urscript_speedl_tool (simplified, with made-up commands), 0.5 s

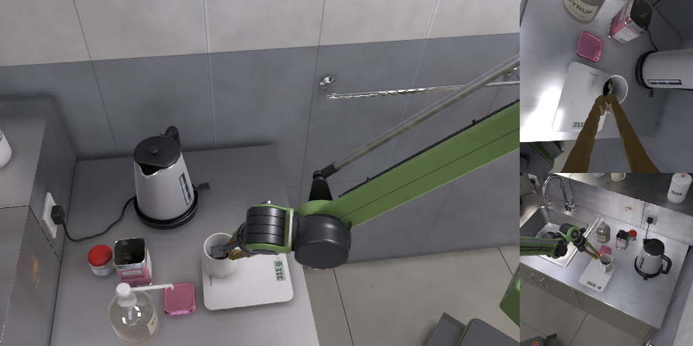R -46 985 613, -28 89 37, -56 -46 69, 1. Camera 1145, 1 76 65, 100 -2 0

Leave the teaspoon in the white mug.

speedl(in_tool([-0.001, -0.001, 0.004, -0.01, 0.01, 0.00]), a=5)
rq_move(255)
